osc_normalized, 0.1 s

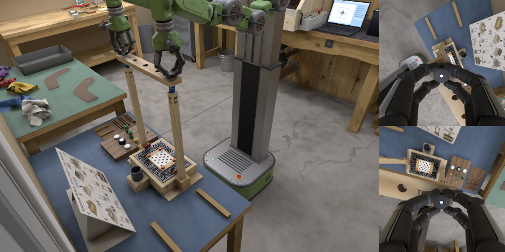R 682 -117 1264, 0 0 -100, 29 -96 0, 2, tips 19 -10 144, 18 8 144, -18 10 144, -18 -11 145. L 681 208 1264, 0 0 -100, 90 -44 0, 7, tips 19 11 146, 18 -13 146, -18 -12 146, -18 12 145. Base. Camera 1171 916 1663, -50 -63 -60, -75 65 -6

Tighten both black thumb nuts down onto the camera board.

[0.000, 0.000, 0.000, 0.001, 0.002, -0.172, 1.00, 0.000, 0.000, 0.000, 0.000, 0.000, 0.000, 0.000, 0.000, 0.000, 0.000, 0.000, 0.000, 0.001, 0.003, 0.002, 0.001, 0.003, -0.178, 0.91, 0.000, 0.000, 0.000, 0.000, 0.000, 0.000, 0.000, 0.000, 0.000, 0.000, 0.000, 0.000, 0.000, 0.000, 0.000]
